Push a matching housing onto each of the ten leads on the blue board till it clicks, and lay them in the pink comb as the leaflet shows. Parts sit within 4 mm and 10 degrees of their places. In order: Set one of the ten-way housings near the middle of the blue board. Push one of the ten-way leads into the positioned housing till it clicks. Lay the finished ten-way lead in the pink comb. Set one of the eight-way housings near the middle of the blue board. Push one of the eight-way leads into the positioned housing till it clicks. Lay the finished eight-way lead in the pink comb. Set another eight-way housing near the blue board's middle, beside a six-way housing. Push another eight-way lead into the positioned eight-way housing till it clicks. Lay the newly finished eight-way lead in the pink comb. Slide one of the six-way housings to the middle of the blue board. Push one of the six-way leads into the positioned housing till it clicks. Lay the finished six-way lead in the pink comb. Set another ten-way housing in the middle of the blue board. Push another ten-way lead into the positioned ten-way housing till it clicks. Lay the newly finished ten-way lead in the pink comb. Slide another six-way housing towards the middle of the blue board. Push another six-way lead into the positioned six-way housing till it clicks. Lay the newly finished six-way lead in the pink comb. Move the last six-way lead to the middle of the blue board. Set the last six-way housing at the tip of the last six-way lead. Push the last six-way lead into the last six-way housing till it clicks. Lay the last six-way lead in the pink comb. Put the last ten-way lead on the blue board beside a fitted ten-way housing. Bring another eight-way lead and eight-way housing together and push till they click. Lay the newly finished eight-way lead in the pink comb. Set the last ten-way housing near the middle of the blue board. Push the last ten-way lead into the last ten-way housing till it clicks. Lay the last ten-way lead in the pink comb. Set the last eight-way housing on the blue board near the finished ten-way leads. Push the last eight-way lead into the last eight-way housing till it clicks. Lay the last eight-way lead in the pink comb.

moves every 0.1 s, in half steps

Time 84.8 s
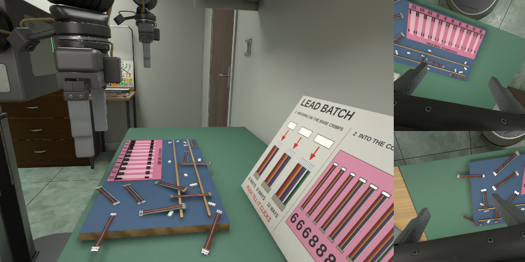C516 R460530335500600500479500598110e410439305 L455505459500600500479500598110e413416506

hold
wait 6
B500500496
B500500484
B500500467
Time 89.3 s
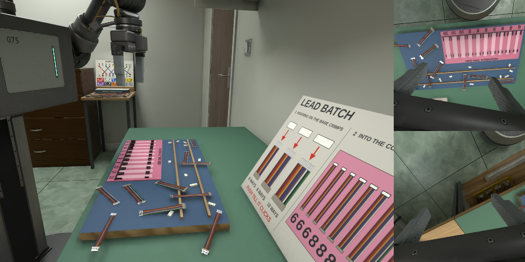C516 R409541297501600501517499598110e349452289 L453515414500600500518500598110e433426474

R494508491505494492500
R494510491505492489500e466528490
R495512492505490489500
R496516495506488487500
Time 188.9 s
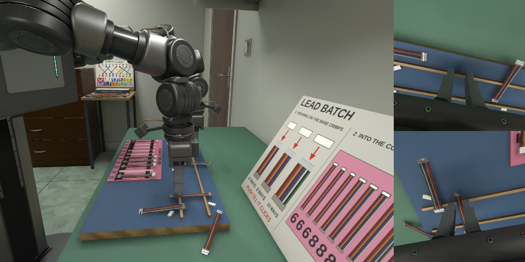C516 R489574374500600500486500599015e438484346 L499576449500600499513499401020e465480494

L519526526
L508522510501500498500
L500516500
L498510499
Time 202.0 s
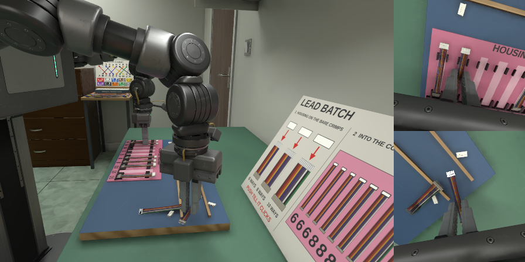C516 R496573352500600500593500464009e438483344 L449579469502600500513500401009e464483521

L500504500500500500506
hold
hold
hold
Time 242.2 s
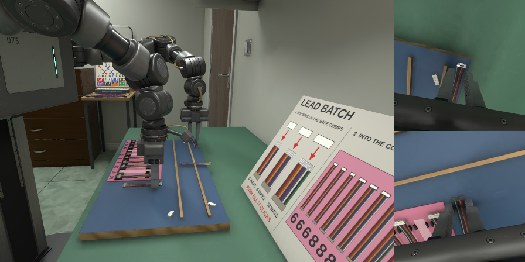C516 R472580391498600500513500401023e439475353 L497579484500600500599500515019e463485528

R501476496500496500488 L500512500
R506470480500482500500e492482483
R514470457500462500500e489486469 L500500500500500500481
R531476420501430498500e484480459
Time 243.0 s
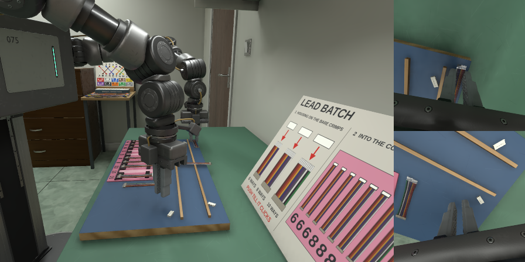C516 R481573365499600500580500440011e434470341 L497580484500600500599500515013e463486527

R526506431501436498500e492520468
R514504464501464498500e496516481 L500490500
R505502484e498508492 L499476502
Re500500500 L499462502
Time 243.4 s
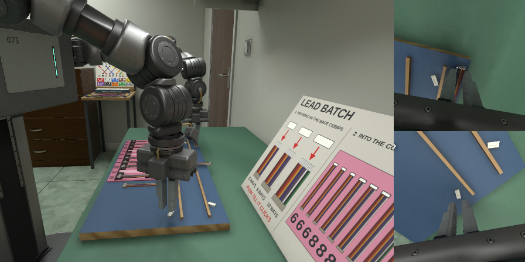C516 R485574356500600500594500466011e433473337 L497578484500600500599500515013e463485528

L497460501
L499470497
hold
L500498500
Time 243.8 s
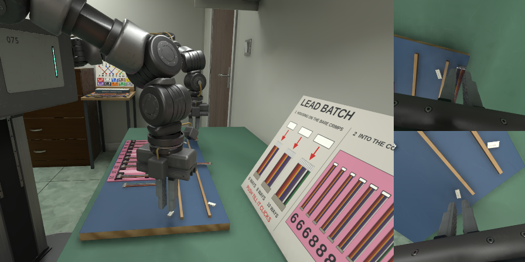C516 R485574356500600500594500465011e433473337 L497573484500600500599500515013e462482528

hold
hold
R500500500500500500505
R500500500e501510496
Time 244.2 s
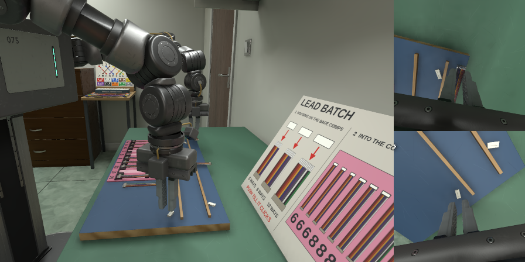C516 R485574356500600500594500465011e433473337 L497573484500600500599500515013e462482528

hold
hold
R501504503500500500497
R503516514e509524508
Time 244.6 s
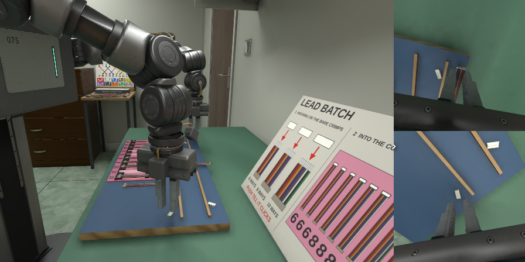C516 R485574356500600500594500465016e433474336 L497573484500600500599500515013e462482528

R505528518e512538510
R504530512e510538507
R502522504e504526501
R500514500e502524497
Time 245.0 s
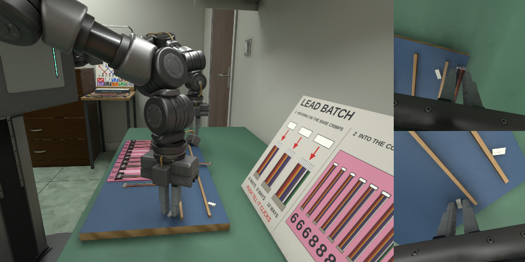C516 R486579358500600500594500465013e435480337 L497573484500600500599500515013e462482528

R498508499
hold
R500500500500500500487
hold
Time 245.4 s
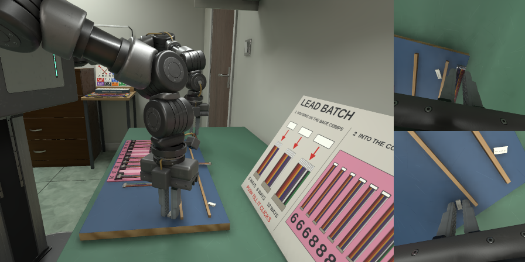C516 R486580358500600500594500465013e434482336 L497573484500600500599500515013e462482528

hold
hold
hold
hold
R500494500
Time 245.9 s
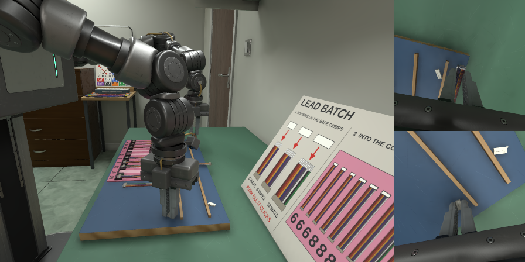C516 R486580358500600500594500465007e435482337 L497573484500600500599500515013e462482528

R500484500
R498474506500508500500
R498470518500524500500
R495472537500550500500
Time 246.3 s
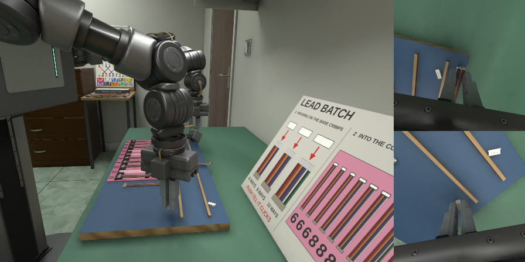C516 R485576360500600500591500459007e434480336 L497573484500600500599500515013e462482528

R492478559499580502500
R490486574499602502500
R490494582500612500500
R489498583500616500500e515512539
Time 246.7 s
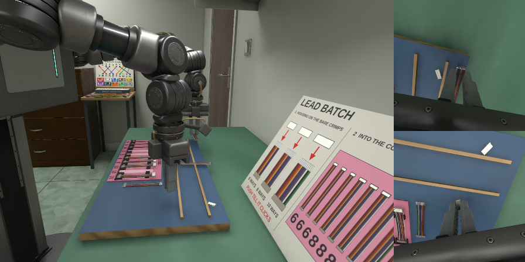C516 R484573373500600500550500413007e436482341 L497573484500600500599500515013e462482528

R487502582500616500500e516498549
R490500582500616500500e516492553
R490500582500614500500e514496555
R490498582500612500500e513498556
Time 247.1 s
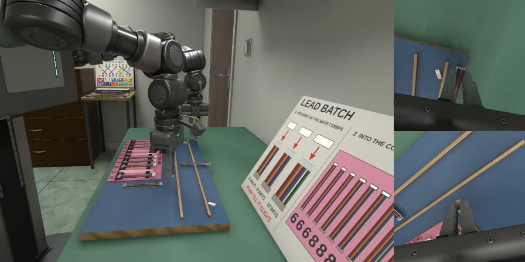C516 R482573389500600500474500403007e439482351 L497573484500600500599500515013e462482528

R490500582500614500500e512500558
R490502582500614500500e511504560
R490508582500614500500e509502563
R491514573500602500500e507510555
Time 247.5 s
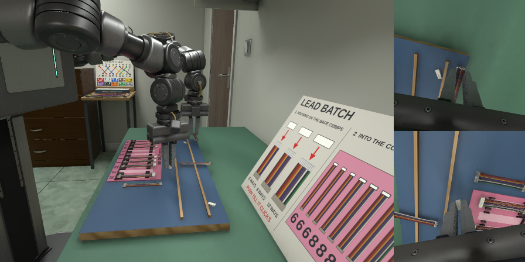C516 R480574407500600500410500456007e442482363 L497573484500600500599500515013e462482528

R492522557500580500500e506522542
R494526534500552500500e504526527
R497526515500524500500e503524514
R501520503
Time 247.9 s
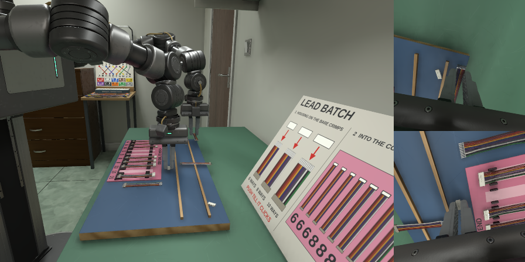C516 R479579413500600500401500487007e443487370 L497573484500600500599500515013e462482528

R500514500
R500510500500500500514
R500504500500500500507
hold
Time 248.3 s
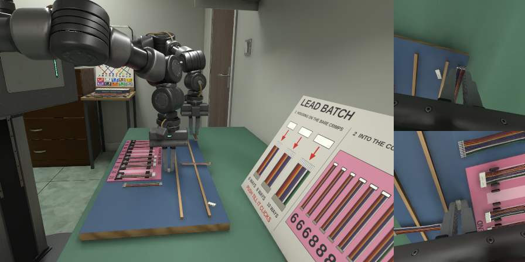C516 R479580413500600500401500487015e443488370 L497573484500600500599500515013e462482528

hold
R500494500 L497500491500506500500
R500484500 L490500472500518500500
R504472491501492498500 L479500441498536499500
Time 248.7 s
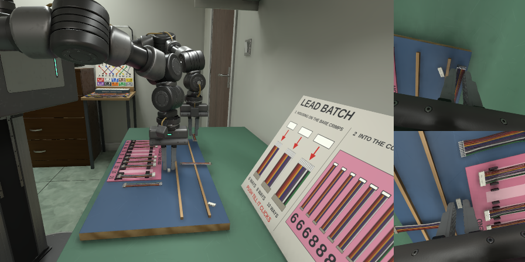C516 R479578413500600500401500487014e443488370 L496573481500600500600500508013e462481527

R509470472500474500500 L467498407497556501500
R520472444500446500500 L458498382496572499500e514490423
R533478412500414500500 L454500372494580501500e512484412
R543486390500390500500 L454500372494582501500
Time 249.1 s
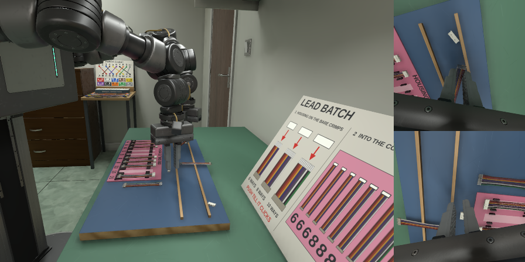C516 R484573401500600500415500447014e442482364 L488573458499600497592500460013e465480514

R545492379500380500500 L455498371495580504500
R545500379500378500500e490470465 L453500371495580504500
R545506379500378500500 L453500371495580504500
R542512391500390500500 L454502372498580503500
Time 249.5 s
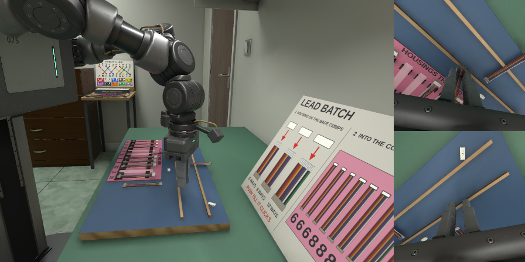C516 R492574377500600500481500402014e440476357 L479573433494600496557500418013e465479492

R532520418500416500500e501524484 L456506373498580503500
R522526448501446498500e503534485 L459514387498572503500
R508526477e502530489 L467522414498554503500
R502520494e502524497 L480524446499534502500
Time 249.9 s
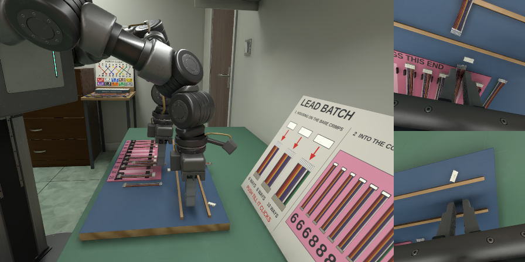C516 R496578368500600501513501401014e440481354 L472576414491600499519501402013e460480469

R499514504498500499500e502516501 L491520477497516501500
R501508503e501512498 L499514494
L502512501500500500500
R500500500500500500500 L502508501
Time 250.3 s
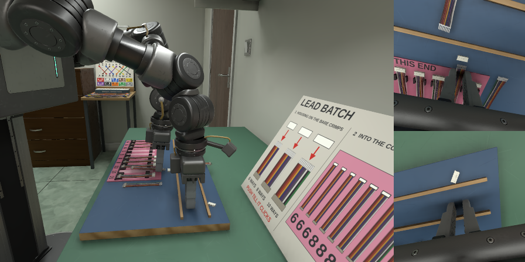C516 R496580368500600500513500401014e440483354 L471579411490600499512500401013e458482465

R498500499
hold
hold
hold
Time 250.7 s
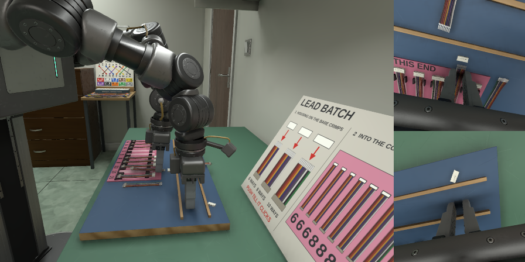C516 R496580368500600500513500401014e440483354 L471579411490600499513500401013e458483465

R496500499 L503500502
R491500499 L507500504
R488498500e496504483 L511500505
R488498500e496506483 L512500503
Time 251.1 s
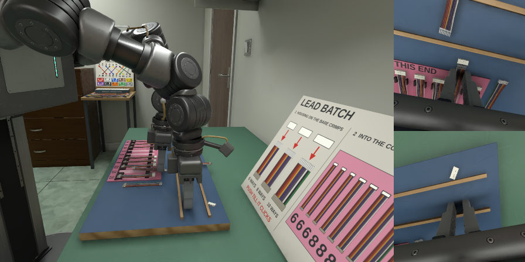C516 R495580368500600500513500401014e440483352 L472579412490600499513500401013e458483465

R492500497e498504489 L513500502499500497500
Re499502494 L512500500
L512500500
R499500502 L511500502
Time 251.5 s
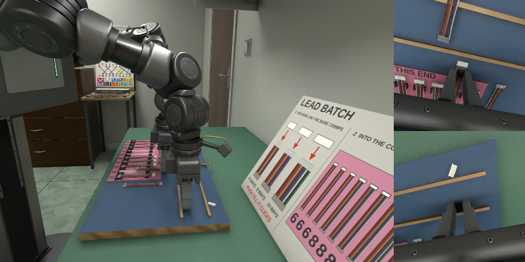C516 R494580368500600500513500401014e439484350 L475580412491600499512500401013e458483465

L512500503
R499504502 L513500502
Re501514496 L513500502501500498500
R498506499 L512500500
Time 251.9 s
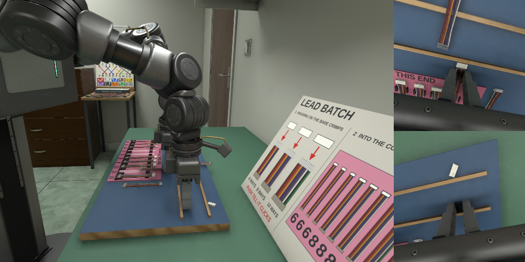C516 R494580368500600500513500401014e439485350 L478580413492600499512500401013e458483464

R497508498 L511500502
R495512497 L511500502
R492514497 L513500502
R491518496 L518500502
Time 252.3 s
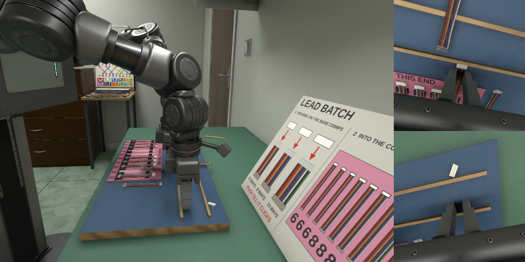C516 R494580368501600500513500401014e439486349 L478580413491600499512500401013e458484463

R488520497 L522500503
R486524496 L524500504
R483526496 L524500504
R482530495 L528498504
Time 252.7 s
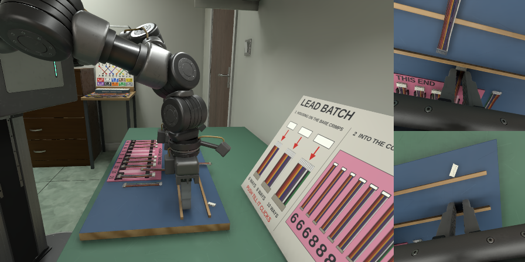C516 R494580368503600500513500401014e439486348 L479580413489599499512500401013e458484463

R479530496 L531498504500498493500
L534498506
R476530496
R479530496
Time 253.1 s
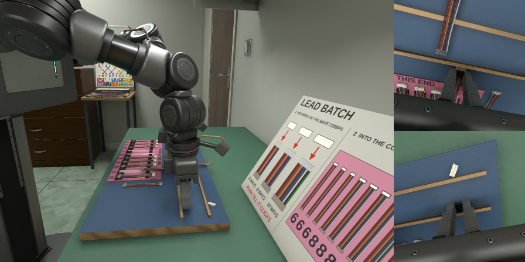C516 R494580368504600500513500401014e439485347 L479580413488599499512500401013e457485462

R488524497 L519498503
R494518498 L508498503501498491514
R498512499 L506498502501498491506
R501506498
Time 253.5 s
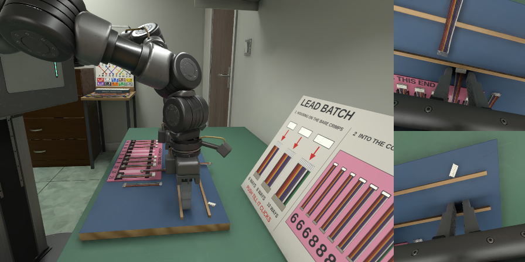C516 R494580368501600500513500401014e439486349 L480580413492600499513500401027e458484463

R504490498
R504476498 L497500498
R503474499 L485500497501500496500
L469498496501500491500
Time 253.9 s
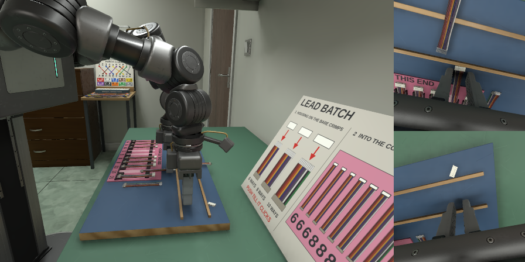C516 R494577368500600500513500401014e439484350 L478580412494600499513500401019e458483464

L460498495502500489500
L458500494501500491500
L473504497502500494500
hold
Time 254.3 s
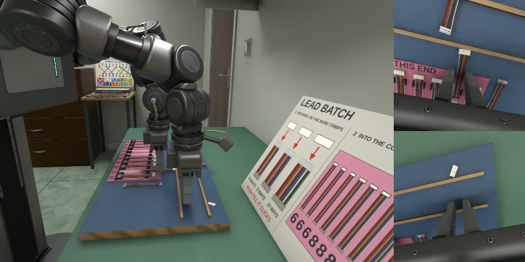C516 R494577368500600500513500401014e439483350 L472580412500600500513500401019e458482465

hold
hold
L500502500500500500481
hold
hold
